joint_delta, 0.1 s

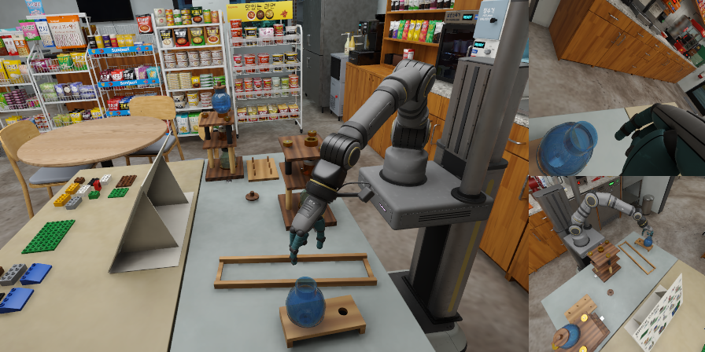R joints -57 36 -19 78 8 31 9, 484 399 179, -2 2 -100, 86 51 -1, 40, tips 13 3 104, 13 75 105, 5 36 62. Torso joints 504. Base. Camera 602 885 615, -7 -89 -46, -99 11 -5

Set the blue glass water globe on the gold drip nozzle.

R505583513390500522495501t500500500i500500500m500500500 B500500500
